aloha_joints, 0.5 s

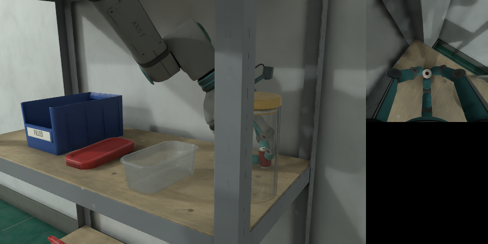R joints -17 95 8 20 -41 55 -143, 829 38 35, 30 -47 -83, -95 -13 -27, 22, tips 0 -21 178, 18 11 178, -17 9 178. Camera 184 -218 265, 79 57 -23, 58 -81 -2
[-0.298, 1.657, 0.136, 0.356, -0.716, 0.955, -2.495, 0.12, 0.000, -0.021, 0.178, 0.018, 0.011, 0.178, -0.017, 0.009, 0.178]

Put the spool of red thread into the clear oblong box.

[-0.338, 1.700, 0.124, 0.311, -0.813, 1.004, -2.417, 0.04, 0.000, -0.010, 0.173, 0.004, 0.003, 0.170, -0.003, 0.002, 0.170]
